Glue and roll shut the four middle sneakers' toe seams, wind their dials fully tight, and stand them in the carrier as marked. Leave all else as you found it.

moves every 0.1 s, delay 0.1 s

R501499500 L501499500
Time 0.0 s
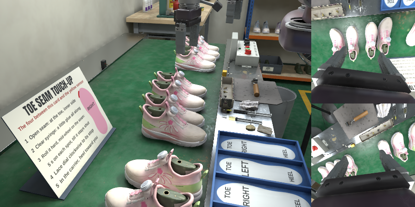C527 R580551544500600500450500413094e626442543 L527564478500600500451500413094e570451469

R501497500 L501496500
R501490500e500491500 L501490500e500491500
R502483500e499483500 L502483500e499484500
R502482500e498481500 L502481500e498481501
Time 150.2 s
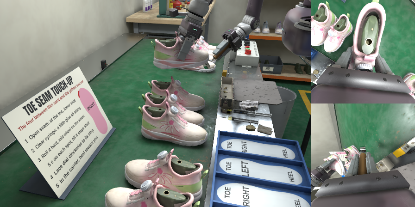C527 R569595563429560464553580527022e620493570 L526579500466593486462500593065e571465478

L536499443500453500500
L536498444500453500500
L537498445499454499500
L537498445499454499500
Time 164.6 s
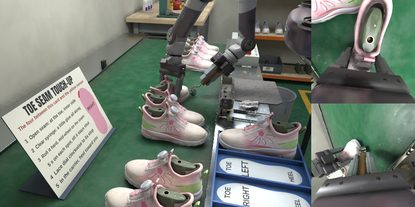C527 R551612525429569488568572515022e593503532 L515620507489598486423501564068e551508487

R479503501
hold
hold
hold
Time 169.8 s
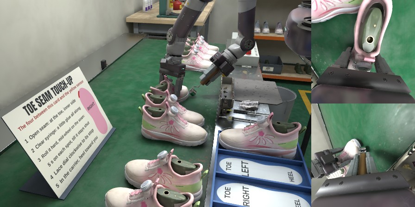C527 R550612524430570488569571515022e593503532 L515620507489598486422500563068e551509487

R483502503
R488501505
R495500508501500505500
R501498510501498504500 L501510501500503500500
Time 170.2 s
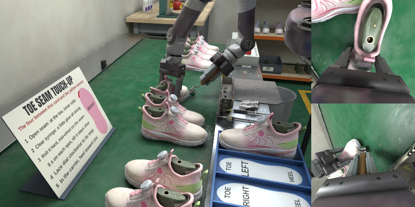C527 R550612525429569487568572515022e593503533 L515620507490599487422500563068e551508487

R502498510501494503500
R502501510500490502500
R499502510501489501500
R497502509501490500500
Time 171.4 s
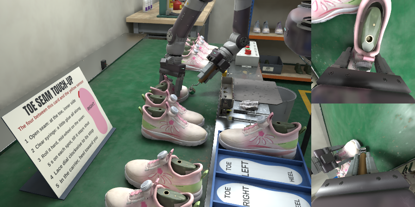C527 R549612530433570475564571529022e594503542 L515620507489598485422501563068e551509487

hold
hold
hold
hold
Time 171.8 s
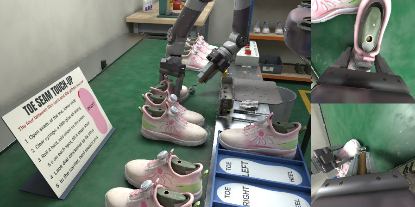C527 R549612530433570475564571529022e594503542 L515620507489598485422501563068e551509487

hold
hold
hold
hold
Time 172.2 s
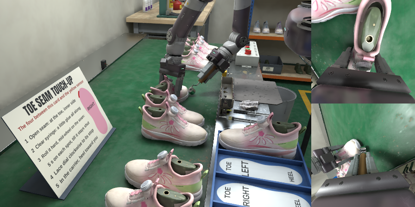C527 R549612530433570475564571529022e594503542 L515620507489598485422501563068e551509487

L501510501
hold
hold
hold
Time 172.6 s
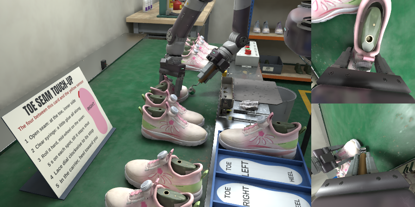C527 R549612530433570475564571530022e594503542 L515620507489598485422501563068e551509487

hold
hold
hold
hold
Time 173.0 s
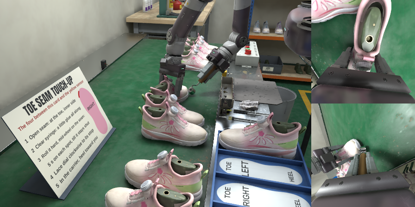C527 R549612530433570475564571530022e594503542 L515620507489598485422501563068e551509487

hold
hold
hold
hold
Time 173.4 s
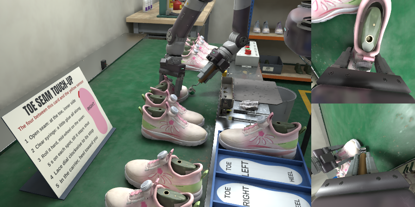C527 R549612530433570475564571530022e594503542 L515620507489598485422501563068e551509487

hold
hold
hold
R481503498
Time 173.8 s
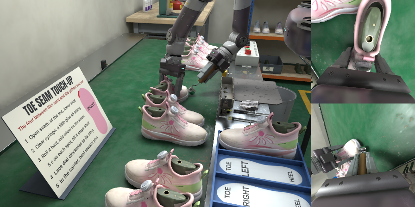C527 R549612530433570475564571530022e594503542 L515620507489598485422501563068e551509487

hold
hold
hold
hold
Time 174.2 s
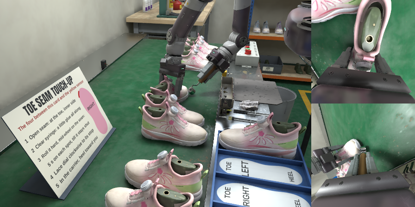C527 R549612530433570475564571530022e594503542 L515620507489598485422501563068e551509487

hold
hold
hold
hold
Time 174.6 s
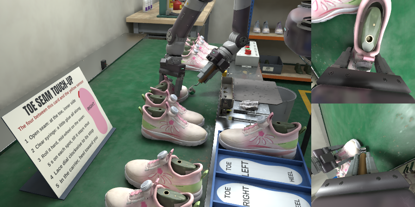C527 R549612530433570475564571530022e594503542 L515620507489598485422501563068e551509487

hold
hold
hold
hold
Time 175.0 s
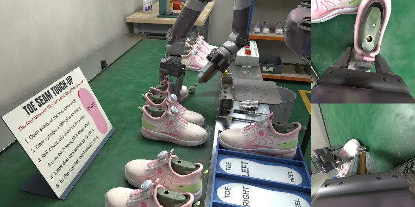C527 R549612530433570475564571530022e594503542 L515620507489598485422501563068e551509487

hold
hold
hold
hold
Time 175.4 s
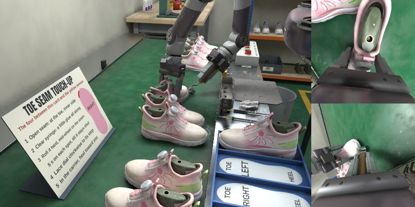C527 R549612530433570475564571530022e594503542 L515620507489598485422501562068e551509487

hold
hold
hold
hold
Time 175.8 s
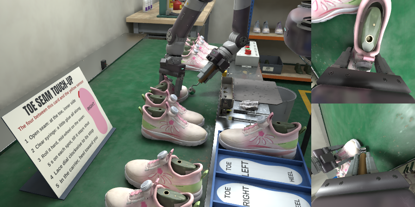C527 R549612530433570475564571530022e594503542 L515620507489598485422501562068e551509487

hold
hold
hold
hold
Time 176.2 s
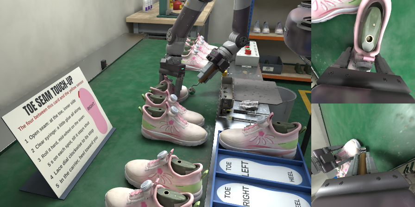C527 R549612530433570475564571530022e594503542 L515620507489598485422501562068e551509487

R481503498
hold
hold
hold
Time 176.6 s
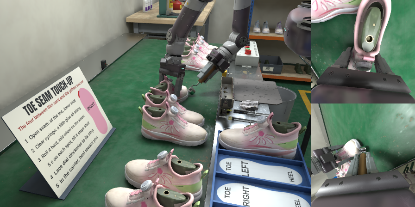C527 R549612530433570475564571530022e594503542 L515620507489598485422501562068e551509487

hold
hold
hold
R485502500
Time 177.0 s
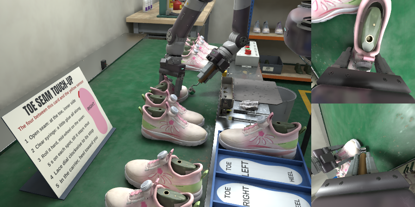C527 R549612530433570475564571530022e593503542 L515620507489598485422501562068e551509487

R490501502
R497500505
R502499508500499505500
R503499508500497504500
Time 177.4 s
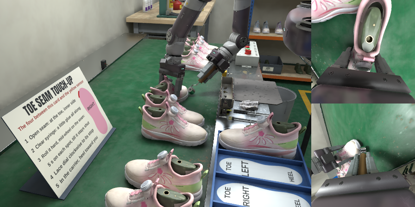C527 R549612531431568475561573529022e595504544 L515620507490598486422501563068e551508487

R501502506501496501500
R495502503
R491501499
R489501496
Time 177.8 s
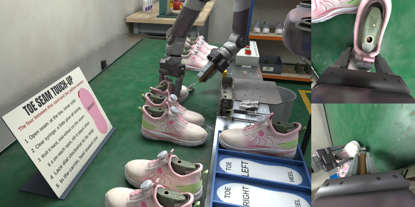C527 R548612533431567473559574533022e595505546 L515620507490598486422501563068e551508487

R486501495500499501500
R484502494
R483502494
hold
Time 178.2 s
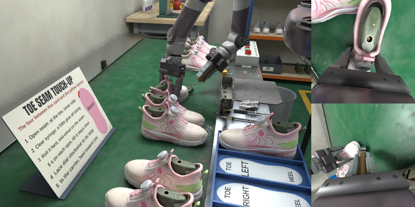C527 R548612533432569474561572533022e594504545 L515620507489598485422501563068e551508487

hold
hold
hold
hold
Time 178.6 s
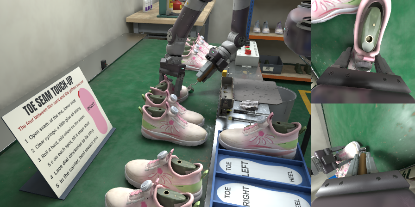C527 R548612533432569475561572533022e594504544 L515620507489598485422501563068e551508487

hold
hold
hold
hold
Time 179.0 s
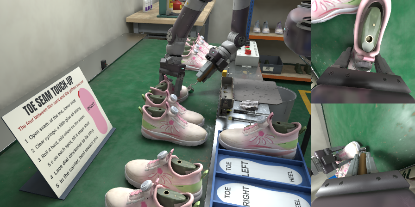C527 R548612533433569475561572534022e594503544 L515620507489598485422501563068e551508487

R484503494
hold
hold
hold
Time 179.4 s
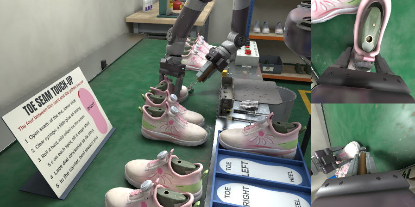C527 R548612533433569475561572534022e594503544 L515620507489598485422501563068e551508487

hold
hold
hold
R485503494
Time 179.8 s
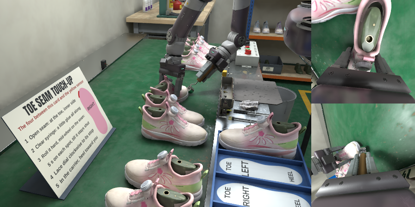C527 R548612533433570475561572534022e594503544 L514620507489598485422501563068e551508487

hold
hold
hold
hold
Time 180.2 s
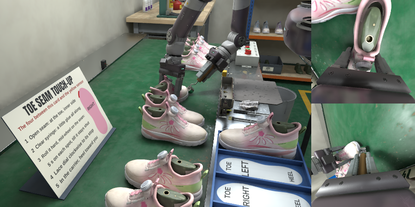C527 R548612533433569475561572534022e594503544 L514620507489598485422501563068e551508487

hold
R484503494
hold
hold
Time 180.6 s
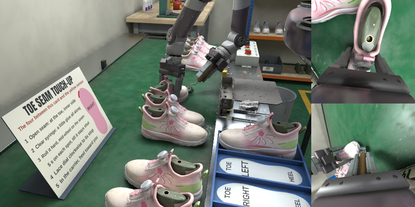C527 R547612533433570475561571534022e594503544 L514620507489598485422501563068e551508487

hold
hold
hold
hold
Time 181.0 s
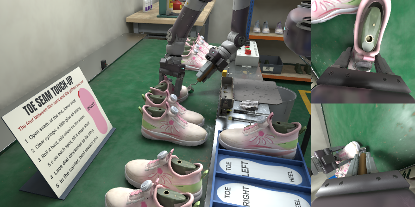C527 R547612533433570475561571534022e594503544 L514620507489598485422501563068e551508487

hold
hold
hold
hold
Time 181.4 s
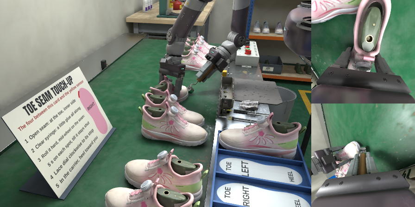C527 R547612533433570475561571534022e594503544 L514620507489598485422501563068e551508487

hold
hold
R484503494
hold
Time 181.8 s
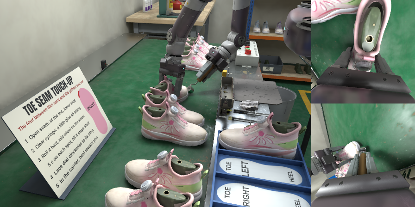C527 R547612533433570475561571534022e594503544 L514620507489598485422500563068e551508487

hold
hold
hold
hold
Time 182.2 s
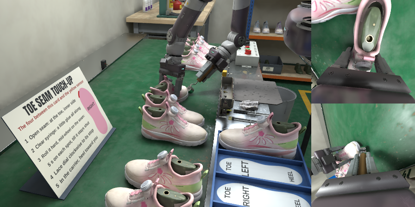C527 R547612533433570475561571534022e594503544 L514620507488598485422500563068e551508487

hold
hold
hold
hold
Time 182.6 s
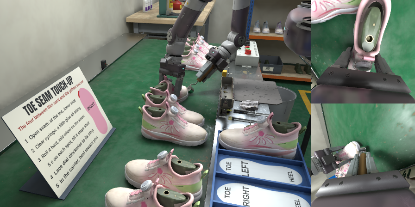C527 R547612533433570475561571534022e594503544 L514620507488598485422500563068e551508487

hold
hold
hold
hold
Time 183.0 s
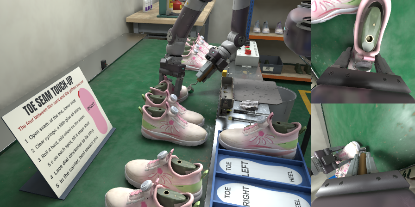C527 R547612533433570475561571534022e594503544 L514620507488598485422500563068e551508487

R484503494
hold
hold
hold
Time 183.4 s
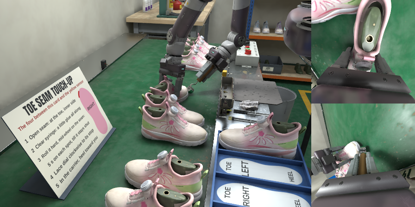C527 R547612533433570475561571534022e594503544 L514620507488598485422500563068e551508487

hold
R488502496
R494500498
R501493500 L502508501
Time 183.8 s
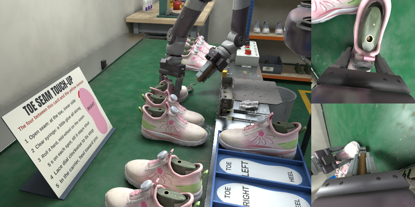C527 R547612533433569474561572534022e594503545 L514620507488598486423500563068e551508487

R509484503 L502506501
R514474507 L502503500
R515467510499500501500 L502500500500504500500
R516470517498500501500 L502498500500510500500
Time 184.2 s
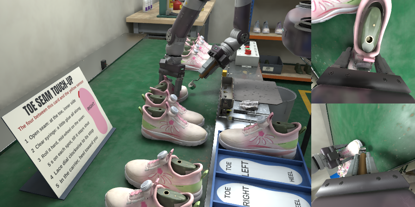C527 R551604535431567473558574533022e599495548 L514620507489599487423500564068e551507487

R519478526497499502500 L502497500500517500500
R523486536496498502500 L502496499500525500500
R526492543495498503500 L501497499500530500500
R526497544495498503500 L501498500500528500500
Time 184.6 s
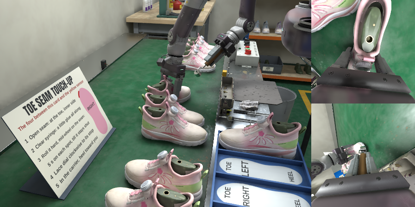C527 R559596548430564468556577531022e609491562 L515620508486599490444500583068e551504486

R524498540496499502500 L501499499500521500500
R518498529497499501500 L501499499500512500500
R512498518 L501499499500504500515
R506499508
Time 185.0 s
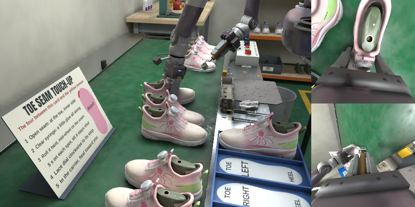C527 R568595563429560463553580528022e618493573 L515620508484598494468500595068e551503486

hold
hold
hold
L501496498
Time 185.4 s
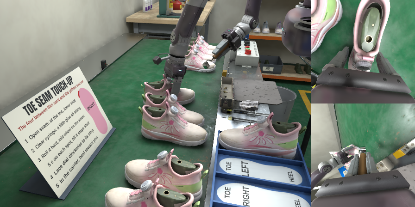C527 R569595564429560463553580528022e618493573 L515619508484598494468500595083e551503486

L501491498500500501500
L502483499499500505500
L503476500497500509500
L506471500494500515500
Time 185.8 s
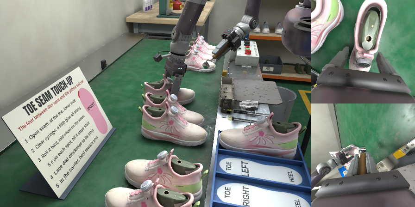C527 R569595564429560463553580528022e618493573 L515615508479598493468500595083e554496487

L508468501493500520500
L508468503493500521500
L507471503494500520460
L506479501495500516460
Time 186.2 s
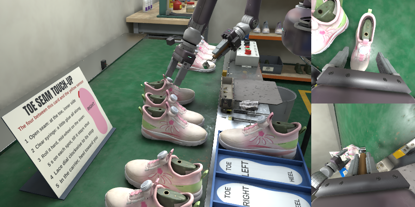C527 R569595564429560463553580528022e618493573 L519602509455588485468500595081e566489492

L504486500497500511470
L502493499
L501497499499499502500
hold
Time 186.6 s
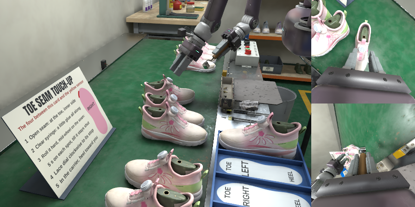C527 R569595564429560463553580528022e618493573 L520597509444581482468500595036e570488493

hold
L499502498506492502500
L498504497513482504500
L496507496522471507500e496508500
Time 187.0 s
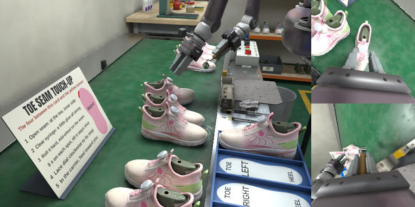C527 R569595564429560463553580528022e618493573 L519598509443580481460494591036e570490493

L495509496527463509500
L495510496526465508500
L495510496520472507500
L496508496512483504500
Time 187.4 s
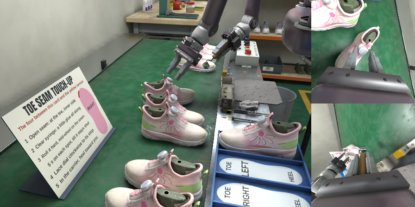C527 R569595564429560463553580528022e618493573 L517602508444580481426461555036e568494492

L497505496505494502486
L498502498
hold
hold
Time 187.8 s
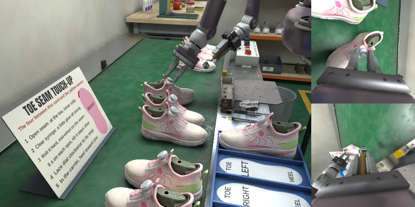C527 R569595564429560463553580528022e618493573 L516603508443580481422455544027e568495492

L501501498498503499493
L501501498486518495500
L501501498474535491500
L501501498468544489500
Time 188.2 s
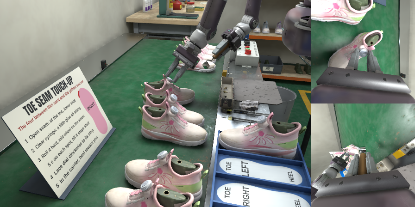C527 R569595564429560463553580528022e618493573 L516604508443580480430465562027e567495493

L500501498467546488504
L500501498466547488500
L500501498466547489500
L500501498467546489500
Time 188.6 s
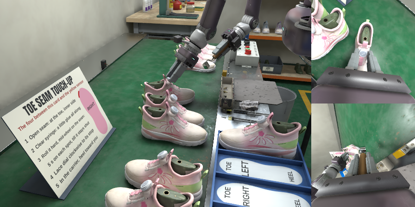C527 R569595564429560463553580528022e618493573 L516604507443580481485513598027e566494494

L500501499469543489500
L500501499480528493500
L500501499492511497510
L500501499498503499509
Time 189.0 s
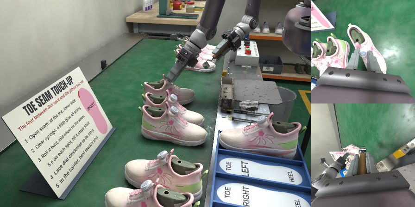C527 R569595564429560463553580528022e618493573 L516604507443580481534544583027e565494495

hold
hold
L501498498503497501500
L501498499514482505500
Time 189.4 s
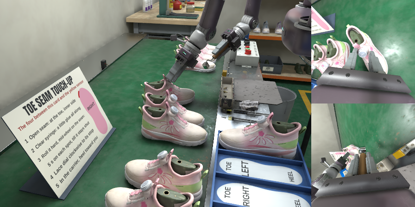C527 R569595564429560463553580528022e618493573 L516604507444580481535544583036e565494495

L501499499525465509500
L500499499531456510500
L500499499533455511500
L500499499534455511500
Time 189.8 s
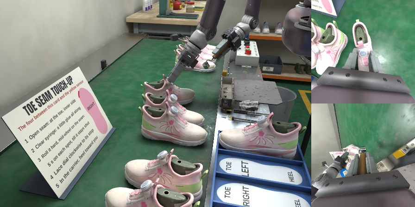C527 R569595564429560463553580528022e618493573 L516604507444580481483512598036e566495494

L501500498533455511500
L501499498533454511500
L501499498531458510486
L501499499520473506500
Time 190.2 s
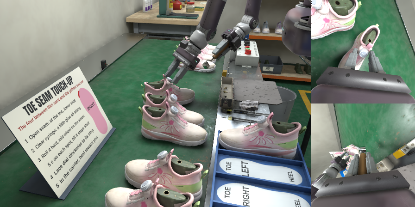C527 R569595564429560463553580528022e618493573 L516604507443580481429464561036e568496492

hold
hold
L501500498498503499500
L501500498487518496493
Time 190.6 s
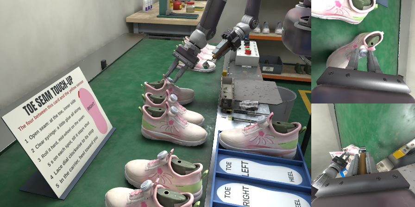C527 R569595564429560463553580528022e618493573 L516604508444580481422456545027e568496491

L501500498474535492500
L501500498468544489500
L501500498467546489500
L501500498467546489504
